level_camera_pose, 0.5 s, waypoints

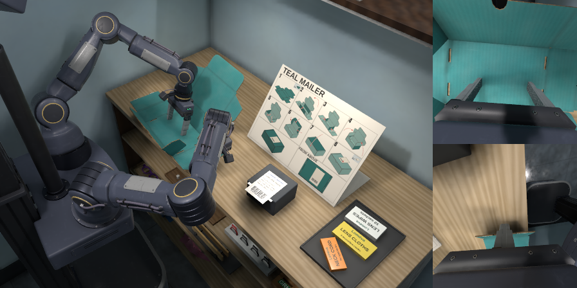R -22 991 898, -10 99 14, -83 -1 -56, 0. L -159 1027 1138, -23 96 -15, -55 0 84, 100. Base. Camera 1043, 0 71 71, 100 1 0
R494748474490599514417499444000 L460757535477596485445500584100 B500500500

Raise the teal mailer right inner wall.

R489737483462573557417500444000 L460760534477596485445500584100
